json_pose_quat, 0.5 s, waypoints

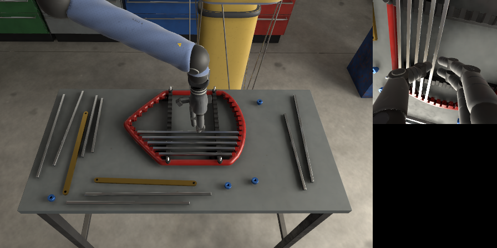R 577 -177 923, 13 3 -99, -98 -15 -14, 12, tips 0 -18 177, 15 16 178, -15 17 178. Base. Camera 1266 -232 1881, -59 1 -81, -1 100 1
{"arm": {"position": [0.577, -0.177, 0.923], "rotation": [0.056, -0.756, 0.651, -0.039], "gripper": 0.012, "thumb": [0.000, -0.018, 0.177], "index": [0.015, 0.016, 0.178], "middle": [-0.015, 0.017, 0.178]}, "base": [0.000, 0.000, 0.000]}

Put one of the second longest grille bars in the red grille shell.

{"arm": {"position": [0.576, 0.016, 0.925], "rotation": [0.037, -0.911, 0.410, -0.016]}, "base": [0.000, 0.000, -0.001]}
